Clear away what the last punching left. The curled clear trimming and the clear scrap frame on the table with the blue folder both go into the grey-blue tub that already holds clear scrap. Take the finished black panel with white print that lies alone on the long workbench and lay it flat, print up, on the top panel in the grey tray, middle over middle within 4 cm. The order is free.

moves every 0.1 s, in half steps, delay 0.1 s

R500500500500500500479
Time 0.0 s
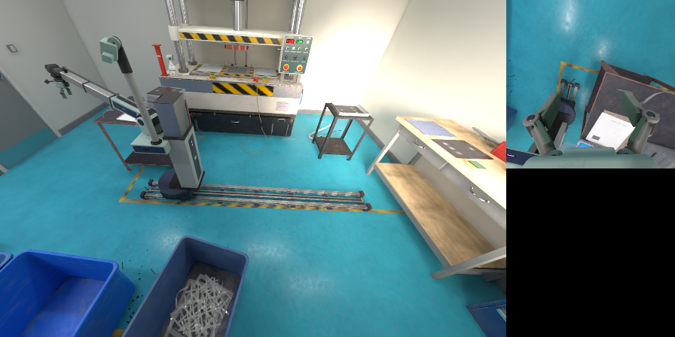C543 R077663648490599493468503595096e105614645

R501504504503490500500
R502510513508476501500
R506520525515458504500
R508528536521440505500
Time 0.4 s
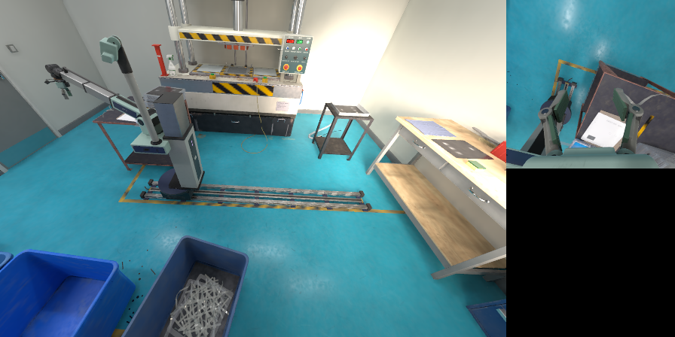C543 R077664649490599495461501592075e105615645

R511532543525428504500
R514532547528420502500
R515532548530416498500
R515530548531414495500
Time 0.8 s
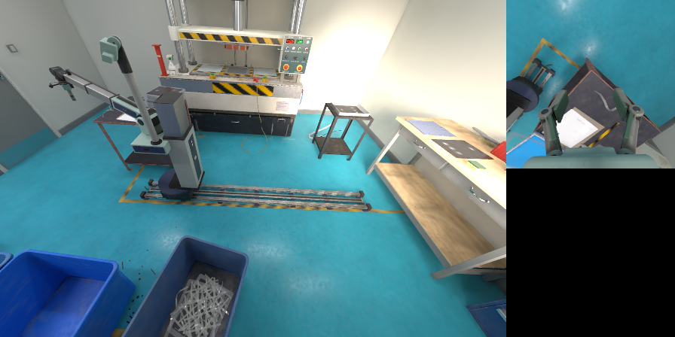C543 R079670657488599506423486562075e109621646

R515530548531414492500
R516528550532416490500
R518528549532416487500
R518526549533416484500
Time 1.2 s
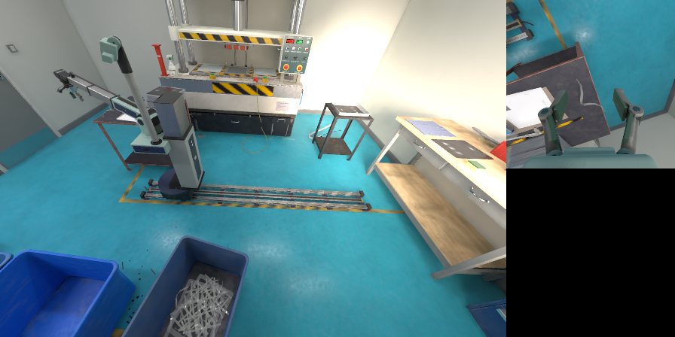C543 R082674664487598517403484520075e111625647

R518524546533418481500
R520522545532418480500
R519520543533418477500
R519520543533418474500
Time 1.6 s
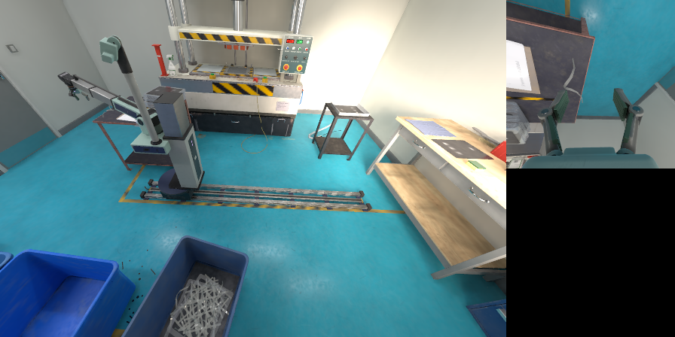C543 R085679672486595529405495470075e115630648

R519518543533420471500
R520516542531422468500
R520514542532422465500
R522514541530422463500
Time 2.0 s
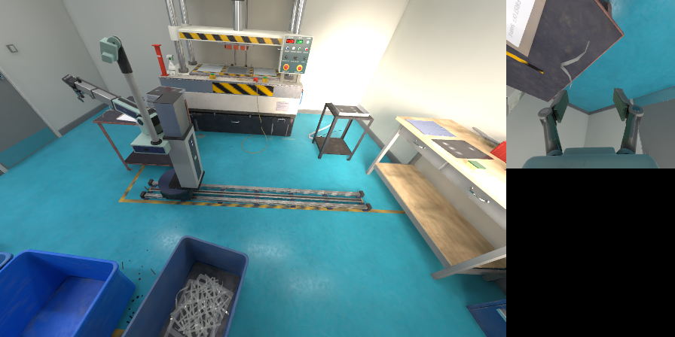C543 R088682680486591540430519431075e119635649

R521514539532424462500
R521512539533426460500
R521510539533426457500
R522510538532428455500
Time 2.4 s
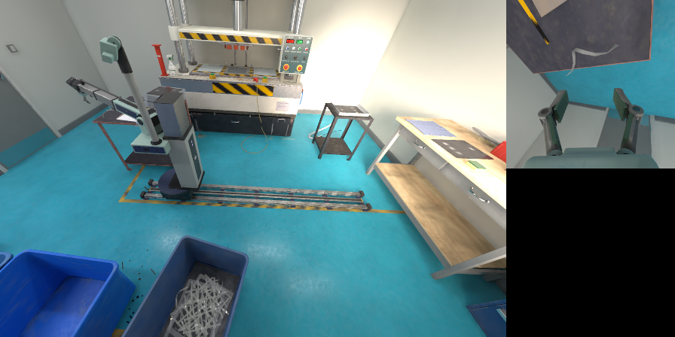C543 R092684687486585550473545415075e122640649

R521508536531428453500
R520508535531430451500
R522506534533432450500
R520506532532432448500
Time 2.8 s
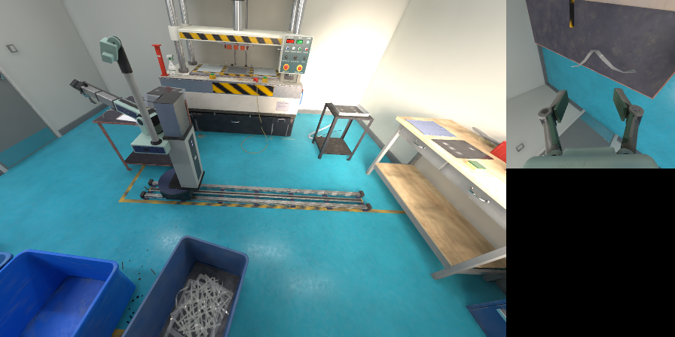C543 R096685694486578560529562427075e127645650

R522504531530434446500
R519504530531436443500
R521504529531438443500
R521502529531438441500
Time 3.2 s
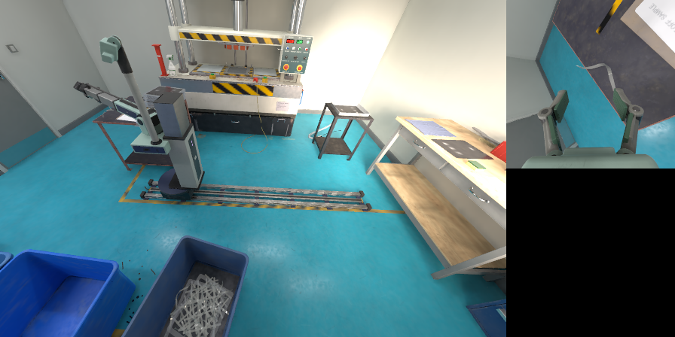C543 R099686698486572567567557453075e130648651

R520502528530440439500
R520500528532442438500
R517500524530444439500
R518500522529448440500
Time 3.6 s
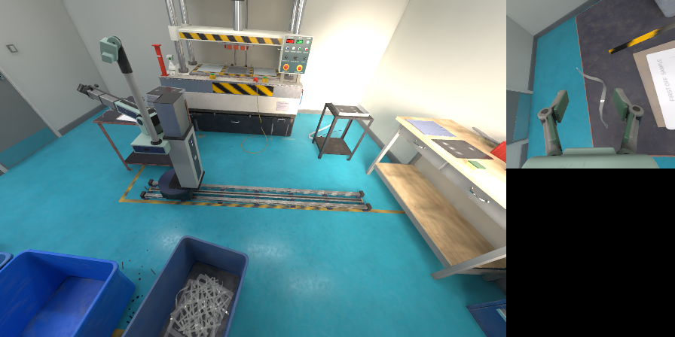C543 R103686703485564575596528495075e134653651

R514500517523458449500
R511500512518470463500
R507500507511480477500
R503500505507490485500
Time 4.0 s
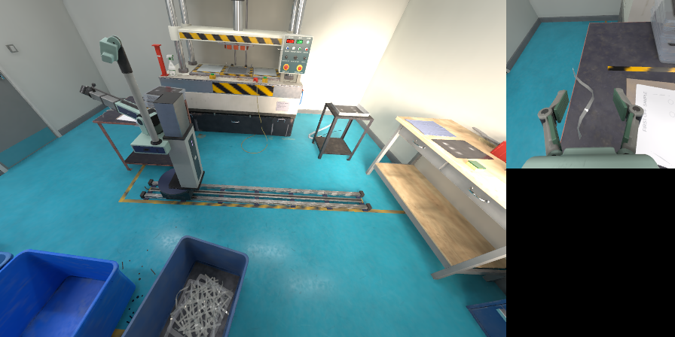C543 R105686706484559579599505516075e136655651

R502500503
R501500502500498497500
R500500500
hold
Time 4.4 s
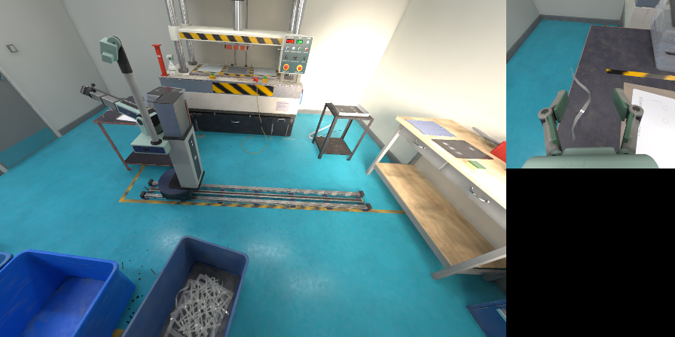C543 R105686706484559580598500519075e137656651

hold
R495524511500498500500
R492552523501496502500
R485588540501492502500
R482610550501488502500
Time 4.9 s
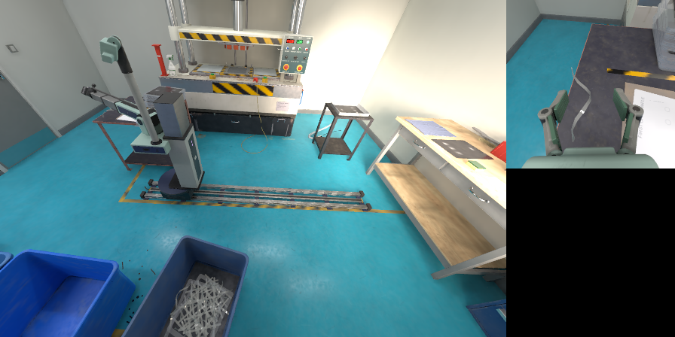C543 R104691709483558579598500521075e137662654

R481624556500488500500
R482624554500488500500
R484610543
R489594533500494500500
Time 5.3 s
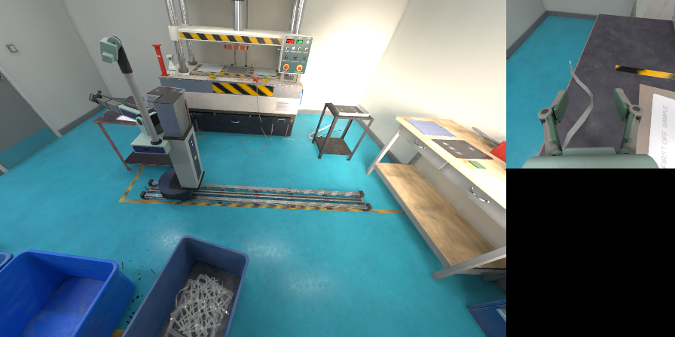C543 R101709717478558579596500527075e136676661

R492576520
R496562515
R499540508
hold
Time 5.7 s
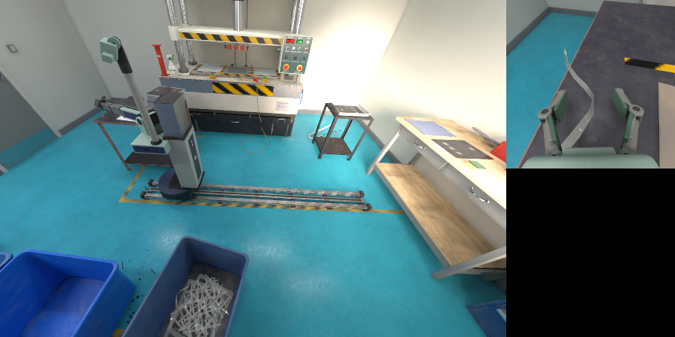C543 R100724721476558578596500529075e136689665

hold
hold
hold
R500500500500500500460
R500500500500500500460
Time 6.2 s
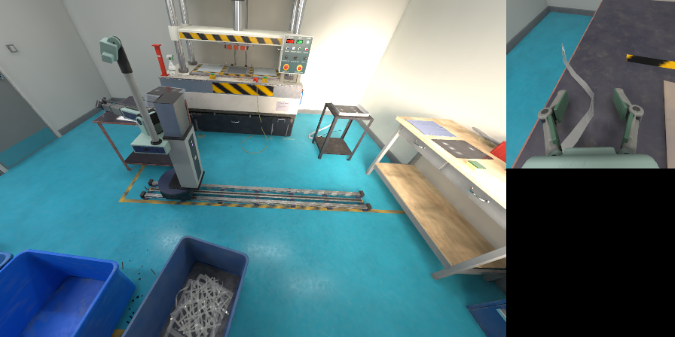C543 R100726722476558578596500529075e136691666

R500500500500500500460
R500500500500500500460
R500500500500500500460
R500500500500500500465
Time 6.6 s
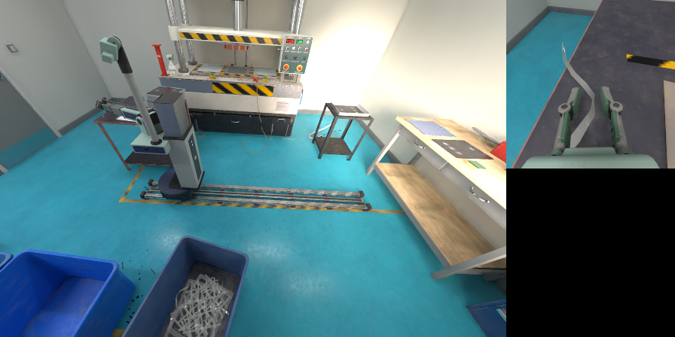C543 R100726722476558578596500529035e136691666

hold
hold
hold
hold
R500486500
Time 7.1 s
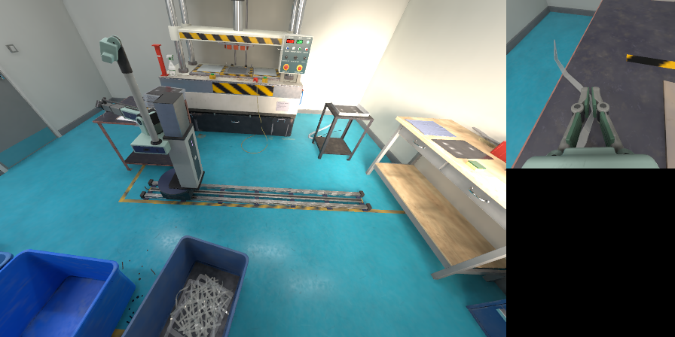C543 R100726722476558578596500529004e136691666

R500460500
R495424493500498500500
R484392482500496500500
R469384456500490500500
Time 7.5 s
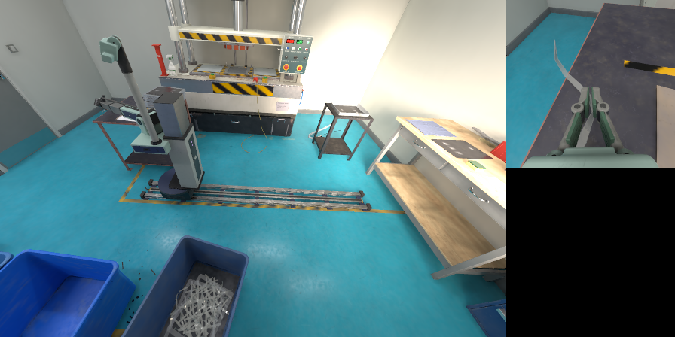C543 R099718721476558578595500530004e136686666

R450396423500484500500
R435426392500478500500
R425456371500474500500
R422480359500472500500
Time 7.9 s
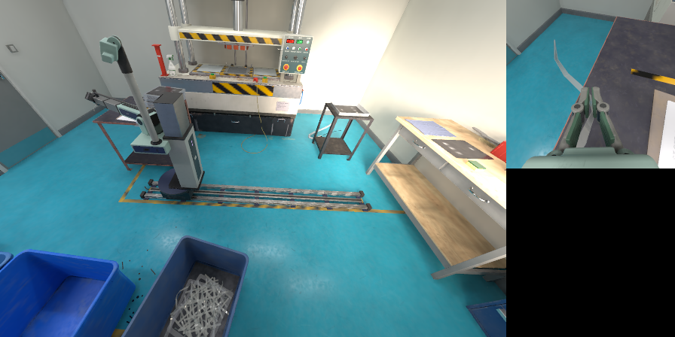C543 R091702708468558575592500539004e132670657

R424492355500470500500
R429496352499470498500
R433496348499470498500
R439496347499470498500
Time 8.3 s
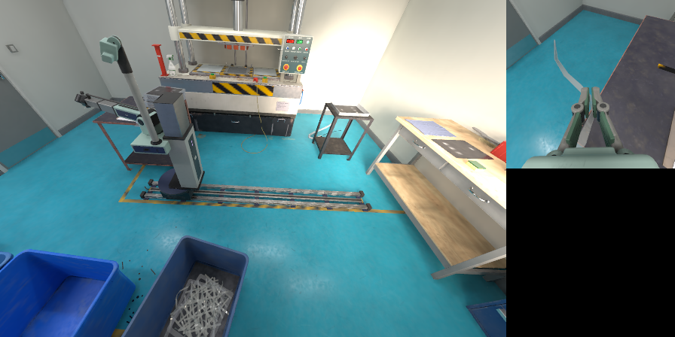C543 R076700680455559568583499556004e126668635

R444496346500470500500
R450494344498470501500
R453496342498470501500
R459496340497470500500
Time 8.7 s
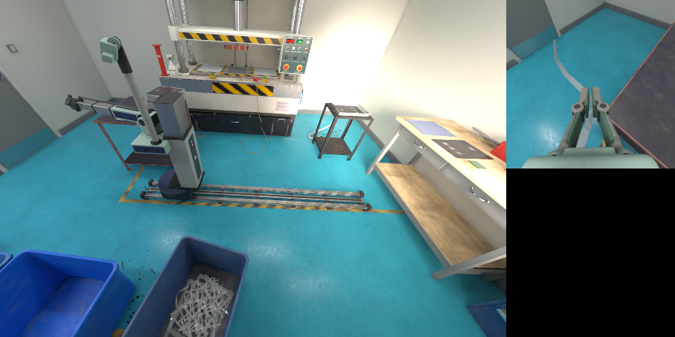C543 R068699657445559560574500568004e124667621

R464496339499470498500
R470496337499470498500
R474496337499470498500
R480496338499470498500
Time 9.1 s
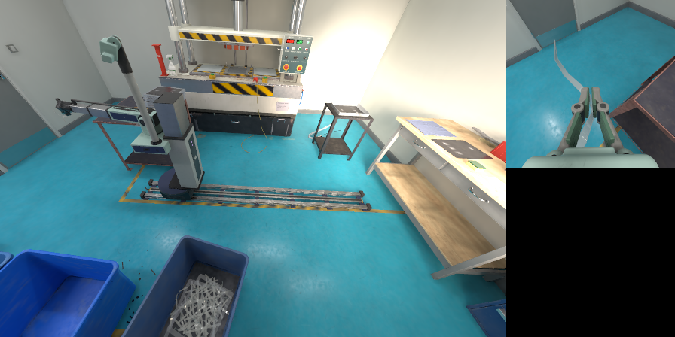C543 R062698629436559549561499579004e123666602

R484496337500470500500
R491496337498470501500
R497496335497470500500
R503496336499470498500
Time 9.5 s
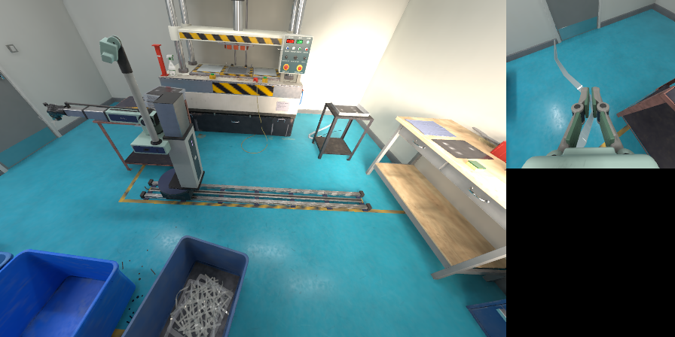C543 R059698601429560538546499589004e124665584

R507496335499470498500
R511496337499470498500
R516496336499470498500
R521496337499470498500
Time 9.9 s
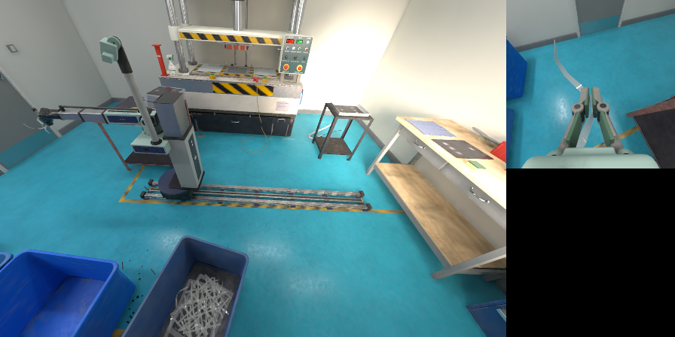C543 R060697573424560525530499595004e127664566

R528496337500470500500
R534496338500470500500
R540496339499470498500
R544496341499470498500
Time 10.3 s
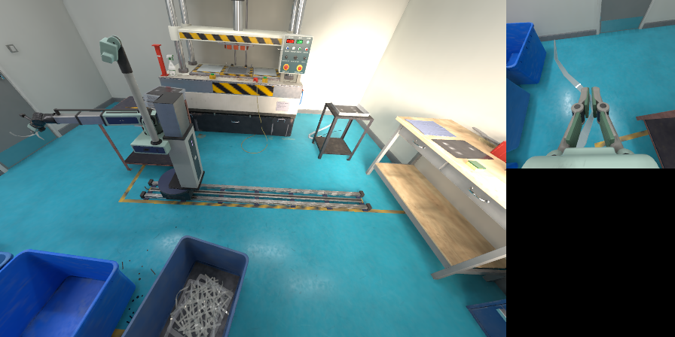C543 R065696545421561511513499599004e133664548

R549494342499470498500
R552494350499470498500
R554496358499472498500
R548496382497476500500
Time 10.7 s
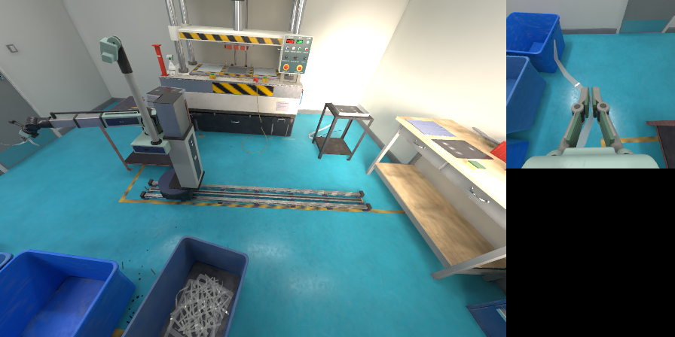C543 R073696519421561498496499600004e140663532

R540498408498482501500
R527498441500488500500
R514500468
hold
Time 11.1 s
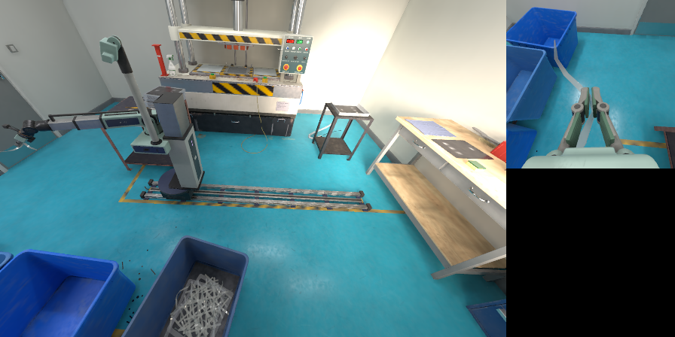C543 R079695503422561489486499599004e146662521

hold
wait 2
B499500501
B495500506
B489500512
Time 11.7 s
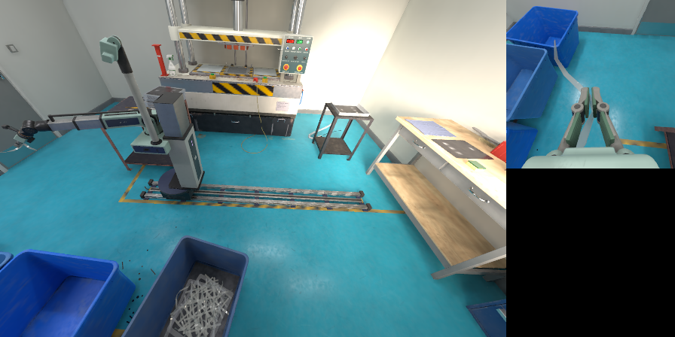C543 R080695502422562489485500599004e147662520

B482500519
R503498500 B477500525
B471501531
B465502537
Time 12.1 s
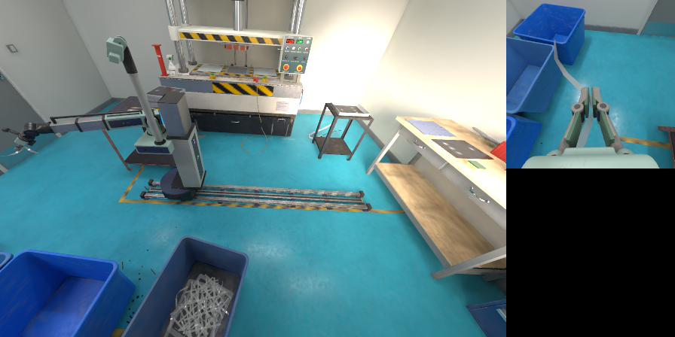C543 R091695491423562485480499598004e157662512

B460503543
B455505548
B450507552
B445510556
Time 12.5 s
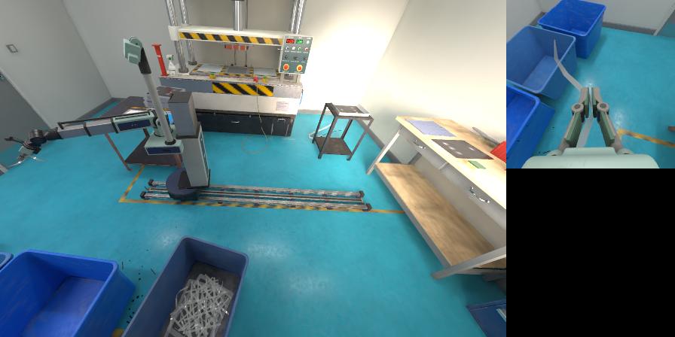C543 R123695465425562475468499595004e185662494

B441514559
B438517562
B436520565
B435524567
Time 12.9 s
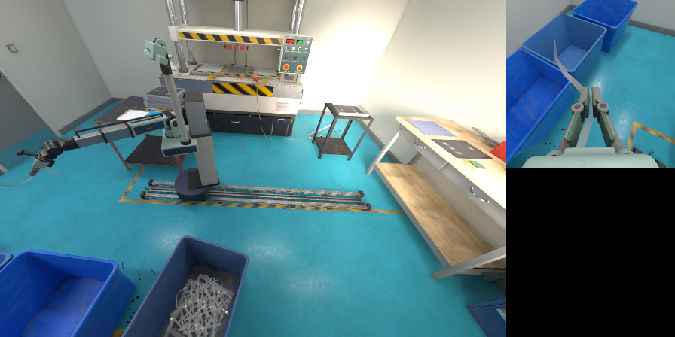C543 R182695427432561461450499586004e244662466

B435529568
B436533569
R500500500499498498500 B437535569
B440538568
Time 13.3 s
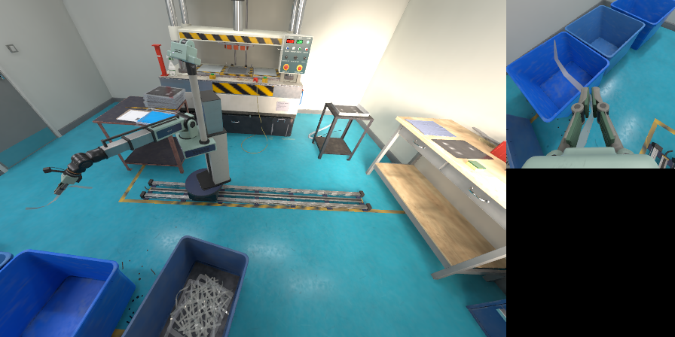C543 R241695399440562449435499576004e288662449

B444541566
B448542565
B452542563
B457542560
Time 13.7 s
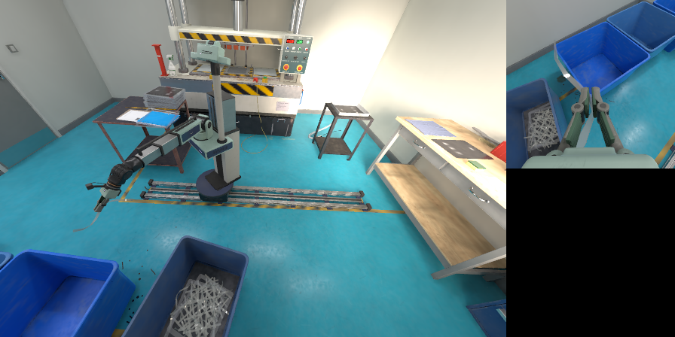C543 R313695375452562437420500561004e348662434

B462541556
B467538551
B472536547
B476533542
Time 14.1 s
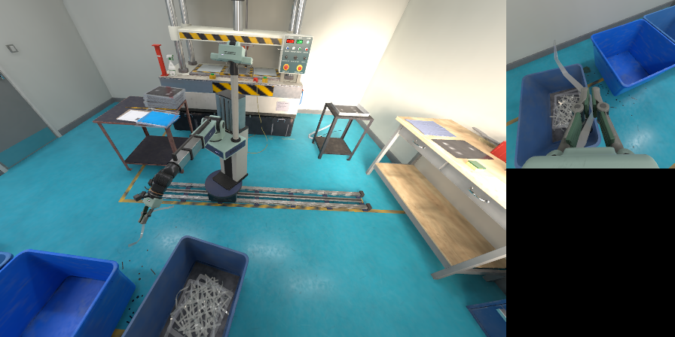C543 R376695361464562430411500546004e400662426

R499502498500500500500 B480529537
B485524531
R499502498 B489520525
B492515519
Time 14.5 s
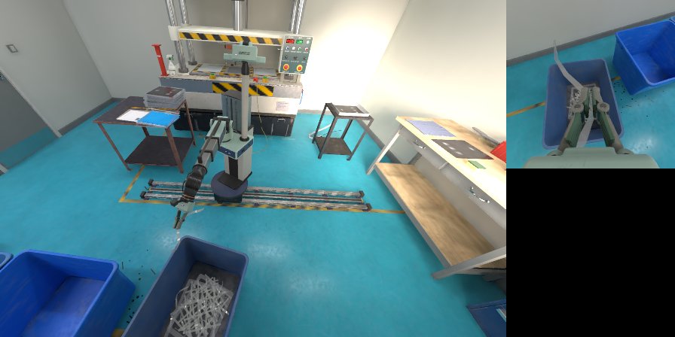C543 R418695356472562426407500535004e435662423

B494510513
hold
hold
hold
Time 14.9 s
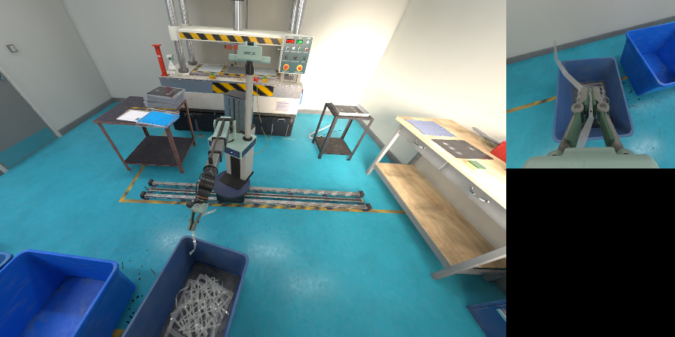C543 R433695355475562425405500532004e447662422

hold
hold
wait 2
R500506500e500506500
R500518500e500518500
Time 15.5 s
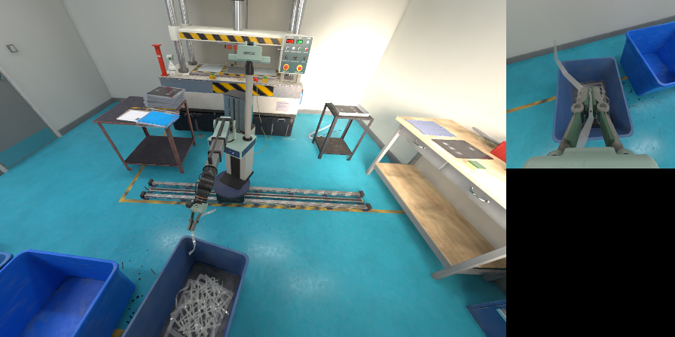C543 R432695355475562425405500532004e447662422

R500530500e500530500
R500542500e500542500
R500554500e500552503
R500564500e500564500
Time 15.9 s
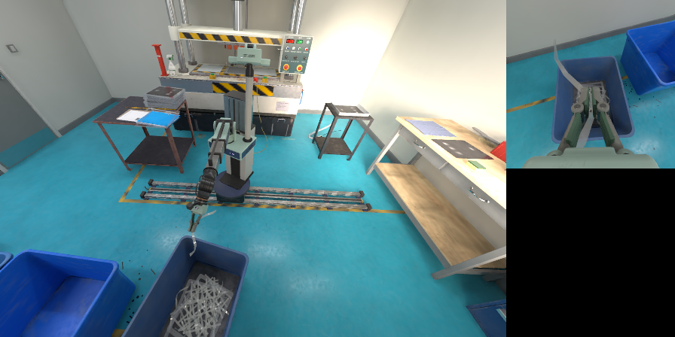C543 R432699355475562425405500532004e447666422

R500564500e500564500
R500562500e500562500
R500558500e500558500
R500556500e500556500
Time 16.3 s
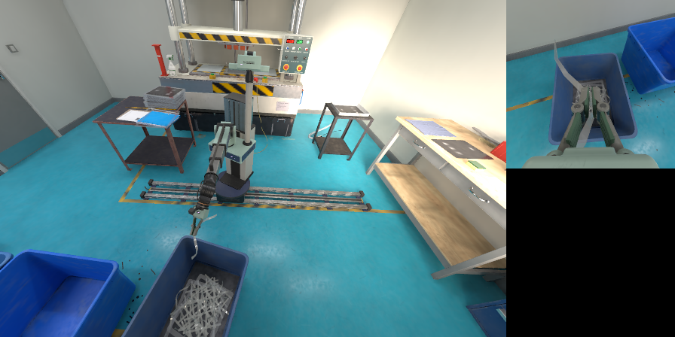C543 R432710355475562425405500532004e447677422

R500554500e500554500
R500552500e500552500
R500552500e500552500
R500554500e500554500
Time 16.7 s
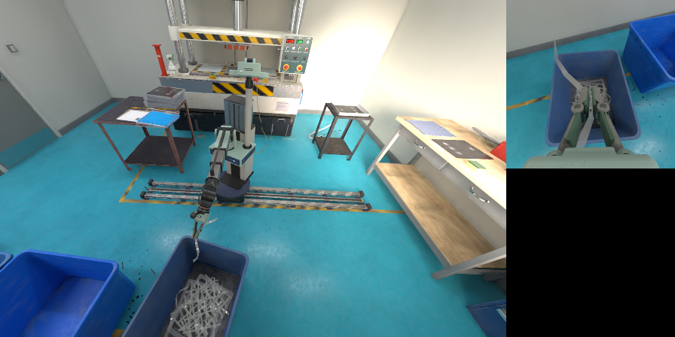C543 R432720355475562425405500532004e447687422

R500556500e500556500
R500554500e500554500
R500552500e500552500
R500550500e500550500
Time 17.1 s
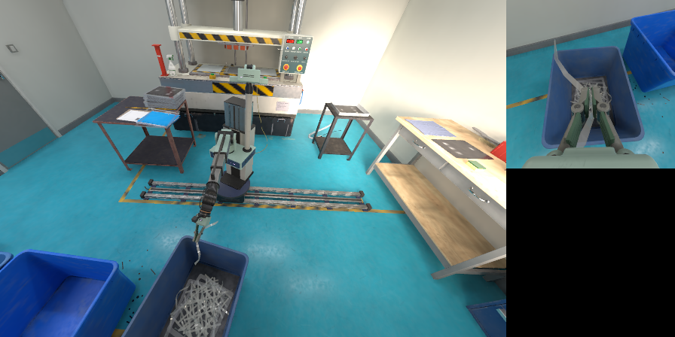C543 R432729355475562425405500532004e447696422

R500550500e500550500
R500550500e500550500
R500552500e500552500
R500554500e500554500
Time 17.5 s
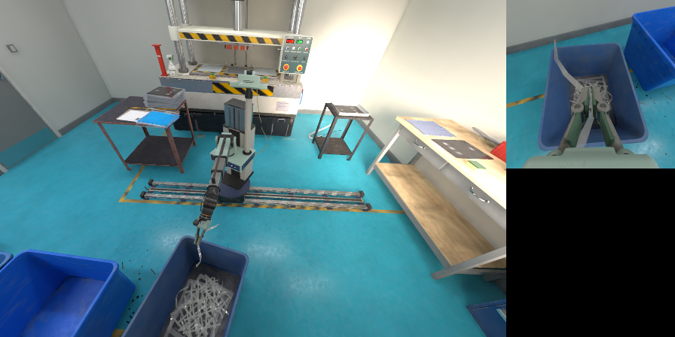C543 R432739355475562425405500532004e447707422

R500552500e500552500
R500542500e500544500
R500530500e500532500
R500518500
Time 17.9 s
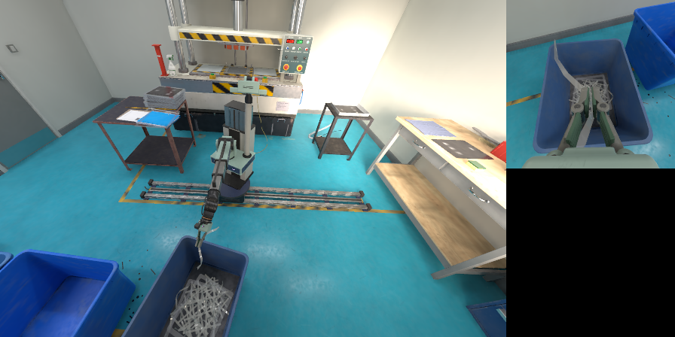C543 R432746355475562425405500532004e447713422

hold
hold
hold
R497526482503500500500
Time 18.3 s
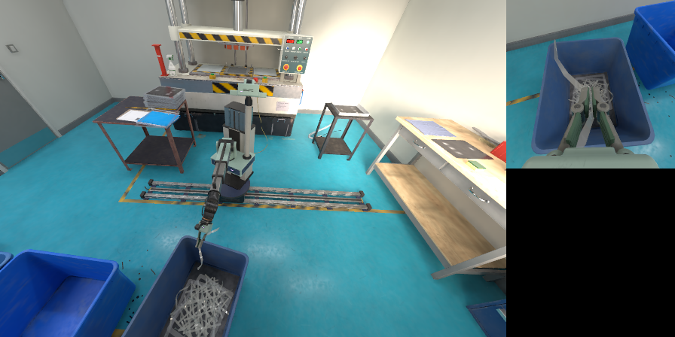C543 R432748355475562425405500532004e447716422

R496552464506500498500
R491586440510500497500
R489610427512500496500
R486630419515498497500
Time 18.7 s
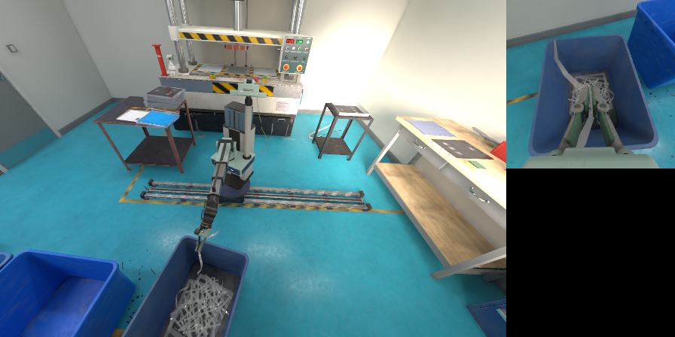C543 R432755350475564427405500532004e446720416

R485642417515498497500
R485648420514500495500
R485650424515500494500
R486654432515500494500
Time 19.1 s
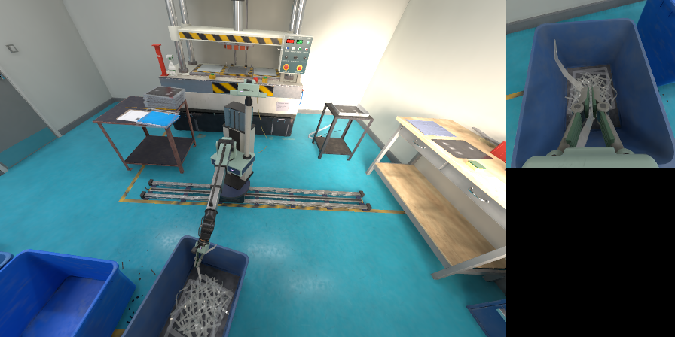C543 R429779336477570432405499531004e443737399

R485656437515500497500
R484658443514500495500
R482658447514500495500
R481660450514500495500
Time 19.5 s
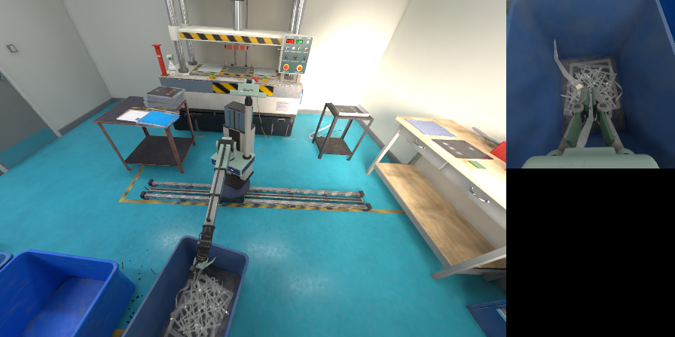C543 R427805325479576439405499531004e439758384

R482662454514500495500
R484664460514500495500
R483664466514500495500
R483664470514502495500
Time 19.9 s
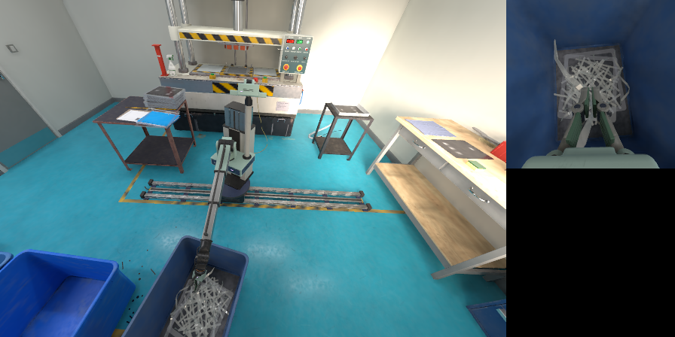C543 R423833317482582445405499531004e435780372

R483664476512502496500
R484658482512502496500
R485646486511500495500
R489618491509500496500
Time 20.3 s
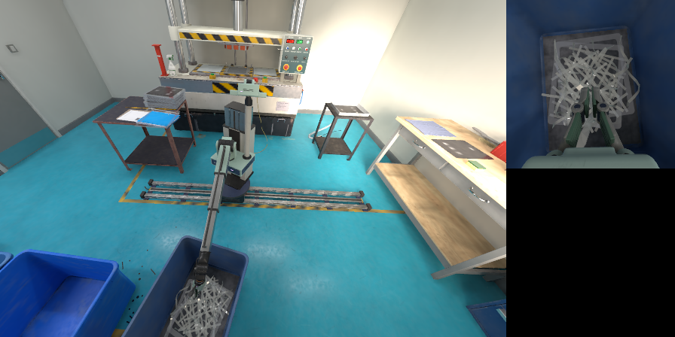C543 R420861312483586452405499532004e432803363

R491590494
R496550498
R497524500502500499500
hold
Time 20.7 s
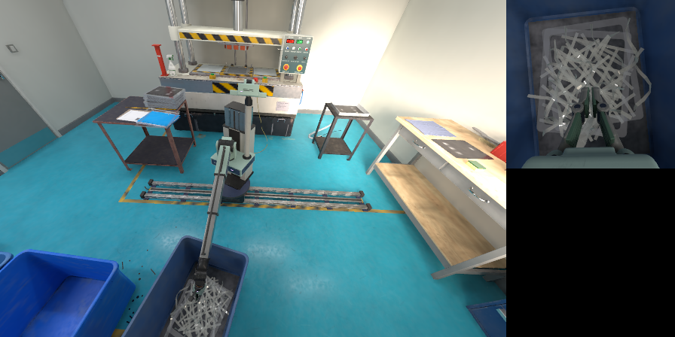C543 R419878311485588455405500532004e429818359

hold
hold
hold
R500500500500500500540
R500500500500500500540
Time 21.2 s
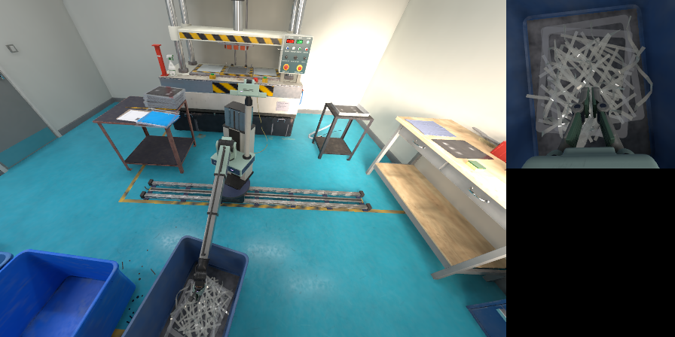C543 R419878311485588456405500532004e429819359

R500500500500500500540
R500500500500500500540
R500500500500500500519
hold
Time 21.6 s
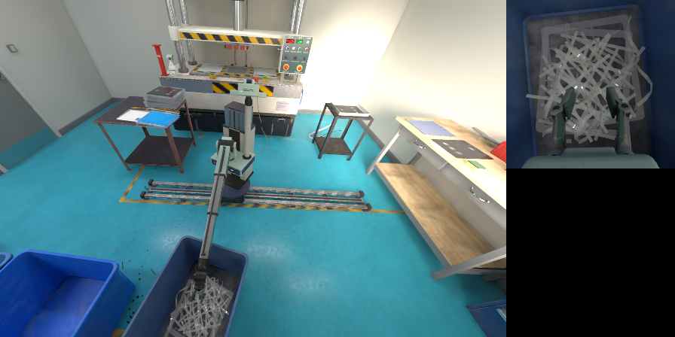C543 R419878311485588456405500532054e429819359

R493488500498502501500
R480464500497502502500
R461430501493504505500
R444400504489506505500
